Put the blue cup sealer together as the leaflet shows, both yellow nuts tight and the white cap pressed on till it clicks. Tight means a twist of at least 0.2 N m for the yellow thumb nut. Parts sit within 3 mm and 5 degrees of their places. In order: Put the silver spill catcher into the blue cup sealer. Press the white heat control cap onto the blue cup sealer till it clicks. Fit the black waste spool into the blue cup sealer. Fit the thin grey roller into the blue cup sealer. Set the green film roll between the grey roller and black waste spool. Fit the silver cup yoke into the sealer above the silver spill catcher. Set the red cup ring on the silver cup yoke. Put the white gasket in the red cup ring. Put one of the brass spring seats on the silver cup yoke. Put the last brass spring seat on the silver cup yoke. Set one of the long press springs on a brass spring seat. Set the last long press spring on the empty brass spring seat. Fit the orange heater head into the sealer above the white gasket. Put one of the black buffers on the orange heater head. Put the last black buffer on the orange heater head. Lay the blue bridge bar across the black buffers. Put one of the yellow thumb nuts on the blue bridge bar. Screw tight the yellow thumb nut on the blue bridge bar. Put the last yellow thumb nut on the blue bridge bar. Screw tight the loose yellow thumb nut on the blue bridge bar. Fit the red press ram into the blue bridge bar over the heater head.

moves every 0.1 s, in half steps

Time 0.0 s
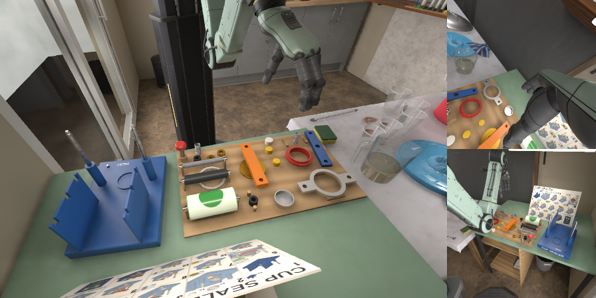C544 R540559363500600500562500422115t519487648i527625649m505626650r484626645e499564439

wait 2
Ri501500500m501500500r500488501
Ri502500500m502500500r500451492
Ri503500500m502500500r502430465
Rm502500500r503442438
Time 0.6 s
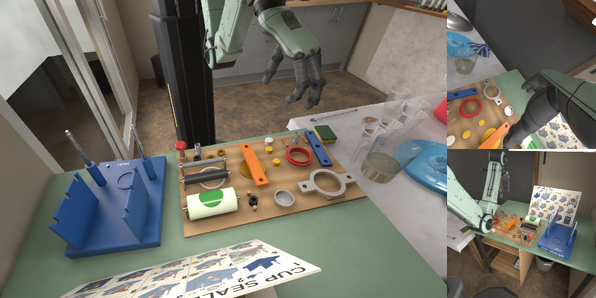C544 R540559363500600500562500422115t519487648i529625649m507626650r483575635e499564439

Rr503474446
Rr501495471
hold
Ri500499500
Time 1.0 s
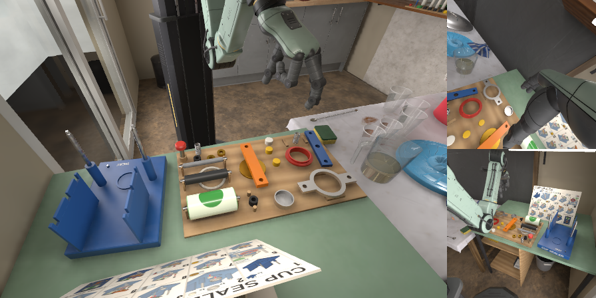C544 R540559363500600500562500422115t519487647i530625649m508626650r487548581e499564439

R500514494500502500500t500504501i500494501m500496500r500500499
R503536484500504500500t500507501i500491501m500493500
R505560472500506500500t500510501i500489500m500490500
R507578462500508500500t500510500i500490500m500490500
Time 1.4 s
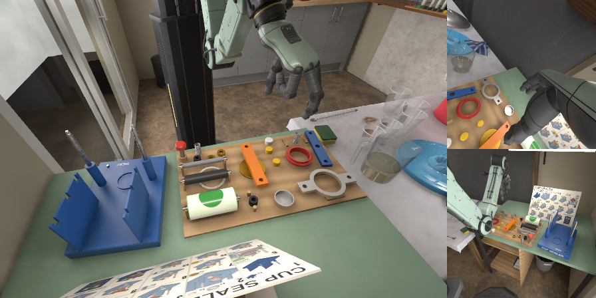C544 R540566360500600500560500420103t520494649i530615650m508619650r487548580e498566442

R508590456500510500500t500510500i500490500m500489500
R508592454498510500500t500510500i500490500m500489500
R508592454496510500500t500510500i500491500m500489500
R508594456498510500500t500505500i500496500m500495500
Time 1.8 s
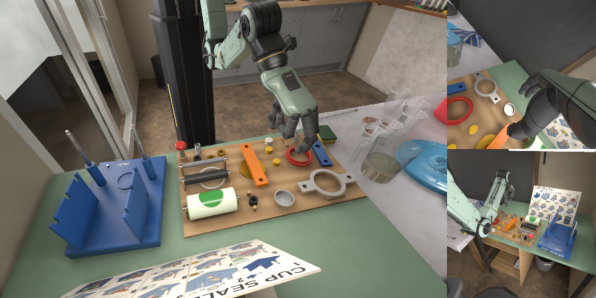C544 R542586350500600501554501416077t520507649i530602650m508604650r487548580e497567445

R508594456498510500500t500504500i500497500m500495500
R508592456496510498500t500504500
R508592456496510498500m500498500
R508588456498510500500t500512499i500494499m500494499r500500497
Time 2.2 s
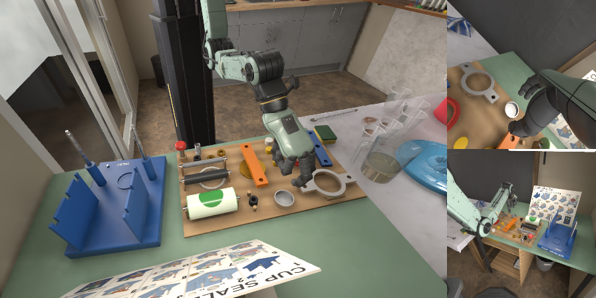C544 R544607340500600501548501412068t520512649i530599650m508600650r487548580e498566443

R507576462498510500500t499500500i501500500m500499500r501500500
R505558472496508500500t500498500r500500501
R501532484
R500510494i500501500
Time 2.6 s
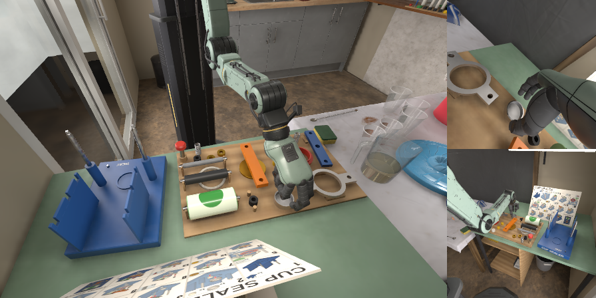C544 R545620334500600501543501410066t519514649i531599650m508599650r487548580e499565440

hold
R500500500
hold
hold
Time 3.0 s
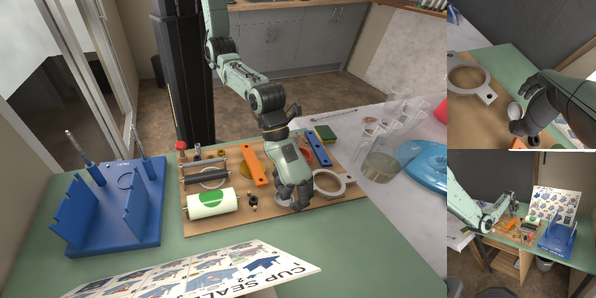C544 R545620334500600500543500410067t520513649i531599650m508599650r487548580e499565440

hold
R498502500
R498506498
R498510496
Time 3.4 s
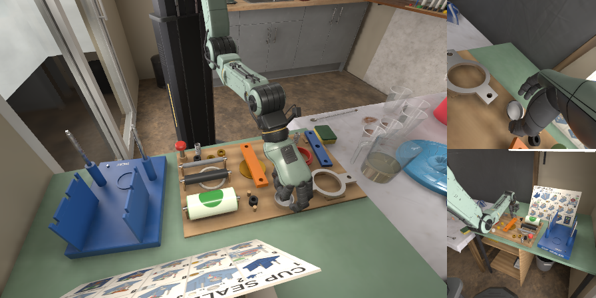C544 R545621334500600500543500410067t520513649i531599650m508599650r487548580e499565440

R498510494
R496510496
R496510496
R498510498
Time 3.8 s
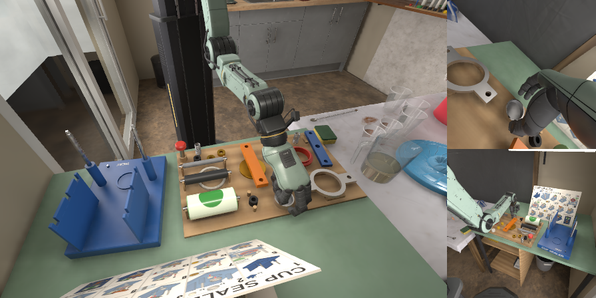C544 R544624332500600500543500410067t520513649i531599650m508599650r487548580e499564439

R500510500
R500512500
R500512500
R500510500
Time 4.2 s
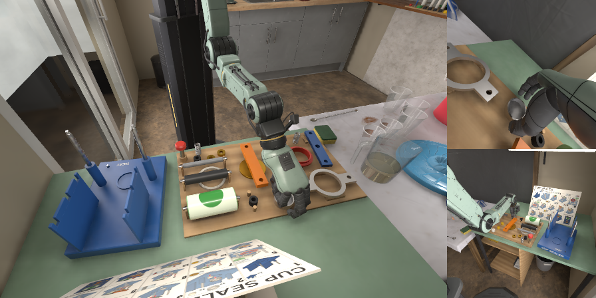C544 R544626332500600500543500410067t520513649i531599650m508599650r487548580e499564439

R500510502
R500510500
R500510500
R500508500
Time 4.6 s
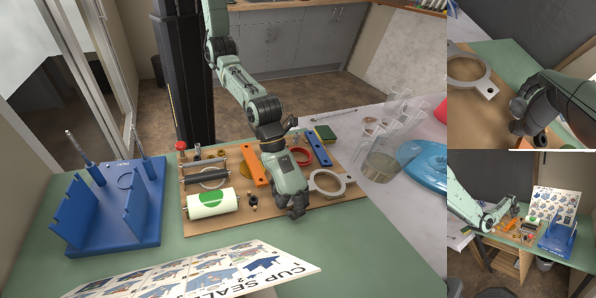C544 R544628332500600500543500410067t520513649i531599650m508599650r487548580e499564439

R500508500
R500508500
R500508500
R500500500
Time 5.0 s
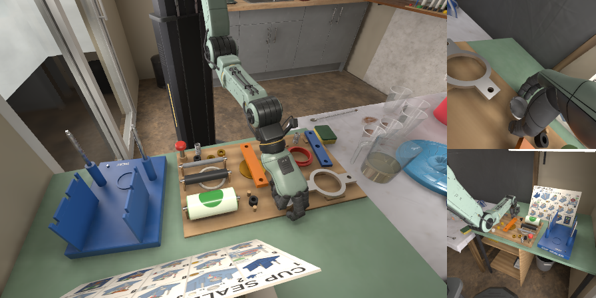C544 R544629332500600500543500410067t520513649i531599650m508599650r487548580e499564438

hold
hold
hold
hold
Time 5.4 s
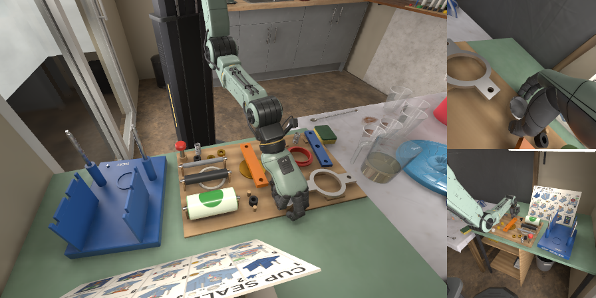C544 R544629332500600500543500410067t520513649i531599650m508599650r487548580e499564439

hold
R500496502t500502500i500499500m500499500
R500492504t500505500i500495500m500495500
R502494504t500506500
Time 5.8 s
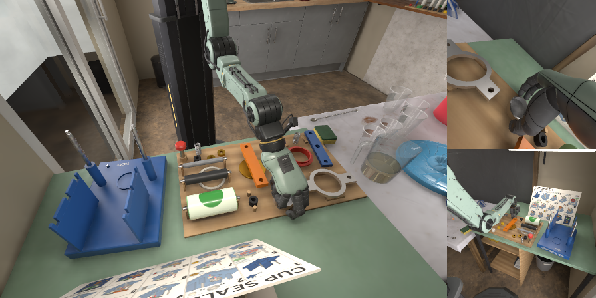C544 R544628333500600500543500410061t520516649i531596650m508596650r487548580e499564439

Ri500495500m500495500
Rt500504500i500495500m500495500
Rt500504500i500495500m500495500
Ri500495500m500495500
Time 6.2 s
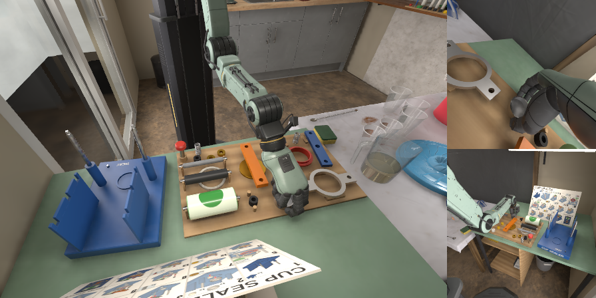C544 R545628333500600500543500410051t520520649i531591650m508590650r487548580e499564439

Rt500499500i500499500m500499500
Rt500504499i499498499m500499499r500500499
Rt500510499i499496499m500497499r500500496
Rt501514498i499494499m500495498
Rr500500496
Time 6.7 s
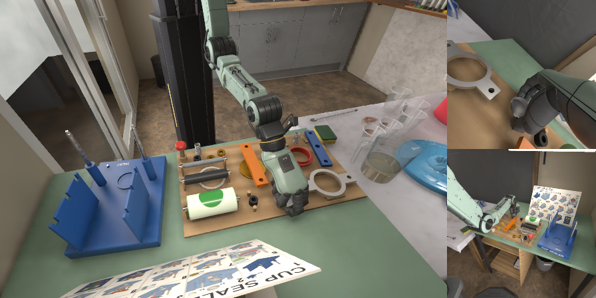C544 R544628333500600500543500410049t519521648i531590650m508589650r487548577e499564439

Ri500493499m500493498r500500497
Rm500493499r500500497
Rr500501497
R500494500m500494499r500501497
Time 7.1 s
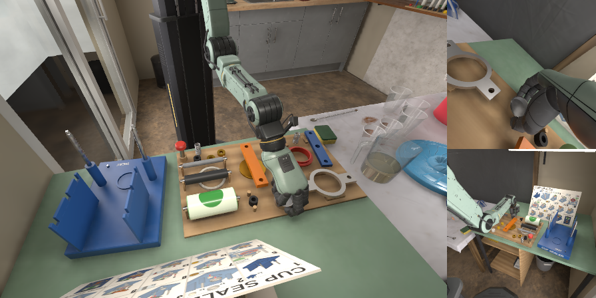C544 R544628333500600500543500410049t520521648i531590650m508589649r487549573e499564439

R498474500
R494454502r500501497
R478444511500502500500
R457446520502506500500
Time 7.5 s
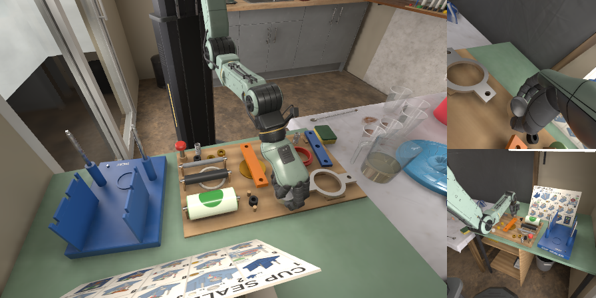C544 R542619334500600499542499409048t520521648i531589650m508589650r487550569e498565441

R435454530502506500500r500501498
R419460535500508500500
R412466539500508500500
R410468541502508500500
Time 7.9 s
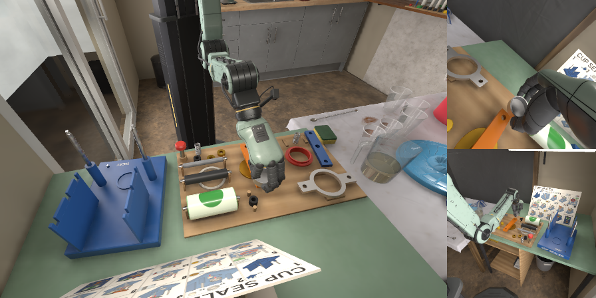C544 R528611340500600499538499407048t520521648i531589650m508589650r486551567e491569451

R410474543502508500500
R410478543502506502500
R408484543502508502500
R406488543502510502500
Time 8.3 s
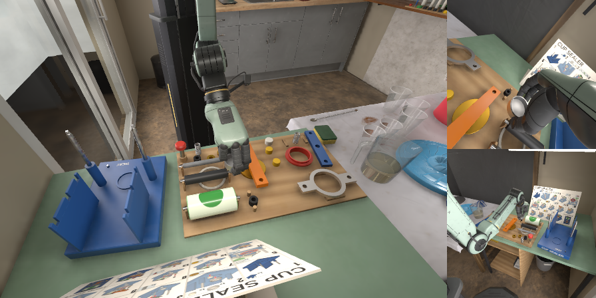C544 R508605349500600499532499405048t520521648i531589650m508589650r486551567e486572461

R406494543502510500500
R406498543502510500500
R406500543502508502500
R404500542502508502500
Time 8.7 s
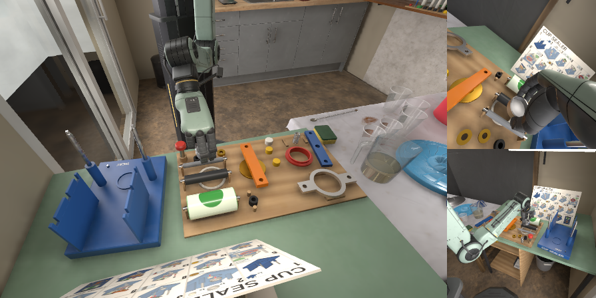C544 R485604360501600499525499403048t520521648i531589650m508589650r486551567e483574470

R404500542502508502500
R406500545502508502500
R406500545502510502500
R406500545502510500500
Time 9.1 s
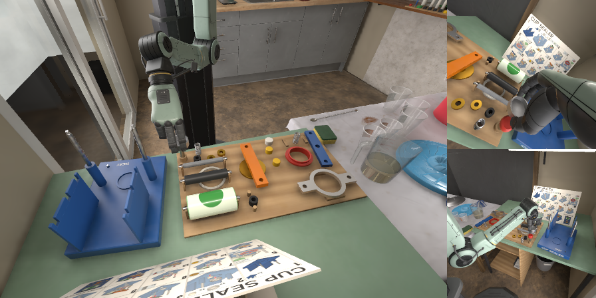C544 R464603370500600500518500402048t520521648i531589650m508589650r486551567e483574475

R404500540500508500500
R405500534500508502500
R405500514502510502500
R410502487502512502500
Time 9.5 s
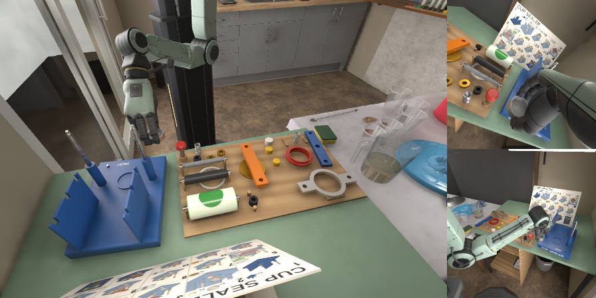C544 R443603377501600499511499401048t520521648i531589650m508589650r486551567e480574474

R426504451502512502500
R443506424502510502500
R457504406500510502500
R470508405500508502500
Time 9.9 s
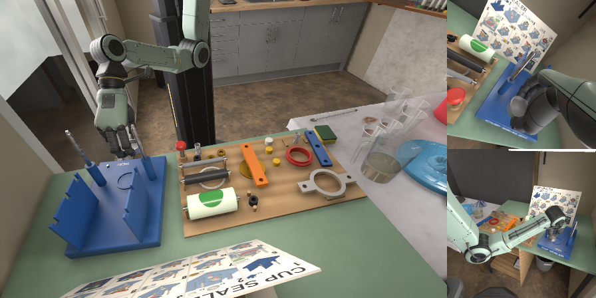C544 R430604362501600500503500400048t520521648i531589650m508589650r486551567e470571460

R479520421500506502500
R486536443498506502500
R493544470
R498544490
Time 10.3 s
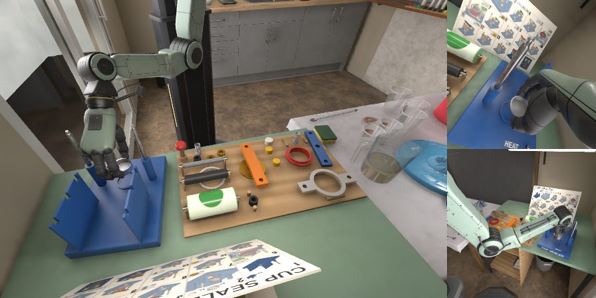C544 R426611349500600501499501400048t520521648i531589650m508589650r486551567e466568451

R500528498
hold
hold
hold
hold
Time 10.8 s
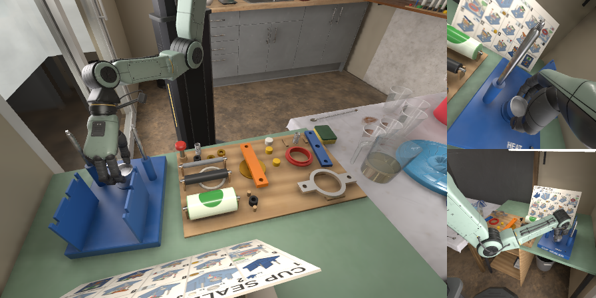C544 R426615349500600500499500400048t520521648i531589650m508589650r486551567e467568452

R500516498
R498532498
R498530498
R500520500t502512498i498493499
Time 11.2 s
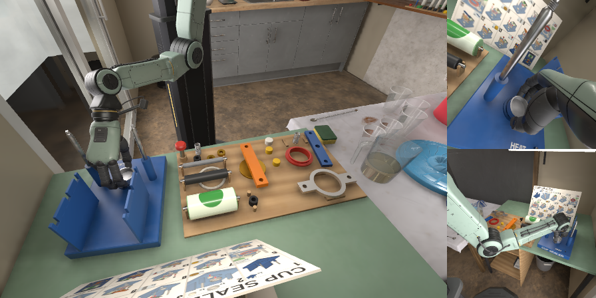C544 R426620349500600500499500400048t520521648i531589650m508589650r486551567e466568452

R500510500
hold
hold
R500506502t500509499i499494499m500496499
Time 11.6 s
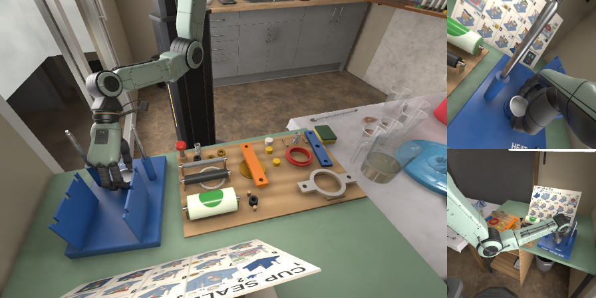C544 R426621348500600500499500400048t521522648i531590650m508589650r486551567e467568452

Rt500503500i500498500m500499500
Rt499500500i500501500m500501500
Rt500499500
R500504502i500501500m500501500
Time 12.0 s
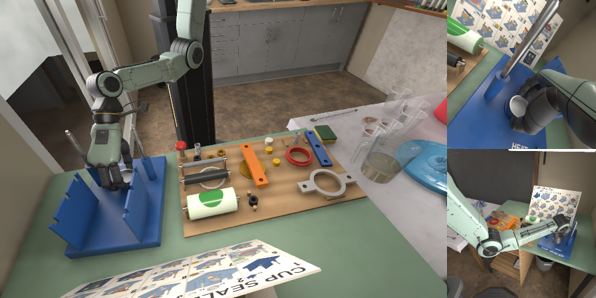C544 R426621348500600500499500400051t521521648i531591650m508590649r486551567e467568452

Rt500499500m500501500
Rt500497500i500503500m500504501
Rt500496500i500504500m500505501
Rt500497500m500506501
